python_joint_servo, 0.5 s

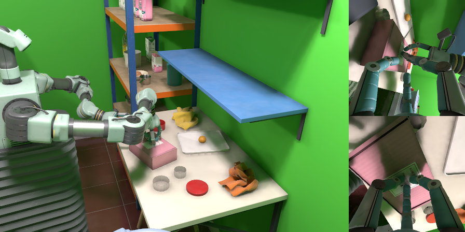R joints 80 16 -82 82 -141 107 -102, 574 -41 84, 14 3 -99, 68 -73 7, 14, tips 0 -15 147, 13 8 146, -14 8 147. L joints 67 41 -100 136 11 -77 -48, 488 35 130, 79 -51 -34, 49 19 85, 39, tips 0 28 147, 24 -14 147, -24 -14 146. Torso joints 365. Base. Camera 133 -1230 846, 38 81 -44, 91 -42 1
right.servo_j([1.391, 0.281, -1.437, 1.436, -2.461, 1.864, -1.786])
right.gripper.move(0.014)
right.move_thumb(0.000, -0.015, 0.147)
right.move_index(0.013, 0.008, 0.146)
right.move_middle(-0.014, 0.008, 0.147)
left.servo_j([1.167, 0.707, -1.750, 2.372, 0.191, -1.344, -0.831])
left.gripper.move(0.039)
left.move_thumb(0.000, 0.028, 0.147)
left.move_index(0.024, -0.014, 0.147)
left.move_middle(-0.024, -0.014, 0.146)
torso.move(0.365)
base.move(0.000, 0.000, 0.000)

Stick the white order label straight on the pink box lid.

right.servo_j([1.383, 0.281, -1.441, 1.438, -2.463, 1.856, -1.780])
right.gripper.move(0.016)
right.move_thumb(0.000, -0.017, 0.147)
left.servo_j([1.170, 0.706, -1.750, 2.365, 0.192, -1.337, -0.832])
left.move_middle(-0.024, -0.013, 0.146)
